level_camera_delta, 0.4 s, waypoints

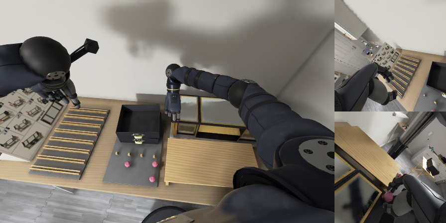R 42 623 463, -1 100 10, 0 10 -100, 36, tips 15 22 125, 24 72 126, 6 72 125, -10 40 66, -21 39 59. L -296 352 315, 0 100 -1, 82 0 -57, 29, tips 15 -25 124, 24 -68 125, 7 -69 125, -10 -40 66, -21 -39 60. Base. Head -25 52. Camera 827, 0 79 62, 100 0 0

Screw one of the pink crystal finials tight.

R500500501500453499484t500508500i500493500m500492500r500500500l500500500 L500500500500500500501t500500500i500500500m500500500r500500500l500500500 B500500500
